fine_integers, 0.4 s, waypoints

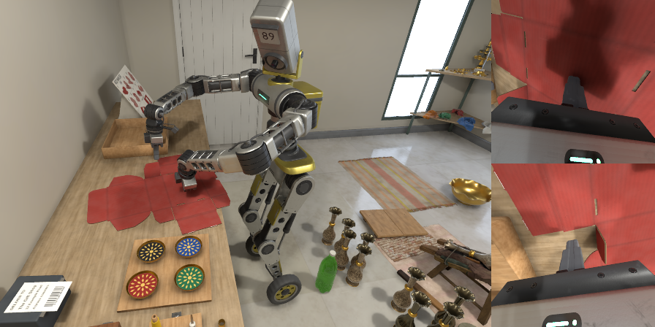R 556 -123 69, 9 1 -100, -8 100 0, 0. L 460 68 16, 4 -47 -88, -6 88 -48, 0. Base. Camera 556 1011 706, -30 -80 -53, -94 33 3
55632,-12329,6923,-1166,30529,46,0,46030,6815,1614,-1099,30230,-7644,0,0,0,0

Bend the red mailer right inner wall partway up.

50745,-20146,3923,-1169,30722,78,13,46006,6726,822,-1084,30310,-7488,0,0,0,4
